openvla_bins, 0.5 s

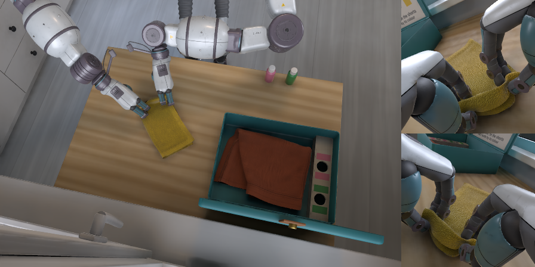R -225 -108 1228, 37 25 89, 62 66 -44, 8, tips 23 47 150, 30 74 152, 6 78 152. L -145 -143 1242, -1 48 88, -31 -84 45, 10, tips 23 -46 150, 30 -75 152, 6 -78 152. Camera 1873, -4 -37 -93

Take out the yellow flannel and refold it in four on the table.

130 131 126 124 130 127 0 128 130 128 128 126 128 128 126 127 130 132 127 123 130 128 1 128 126 127 128 130 127 128 130 128
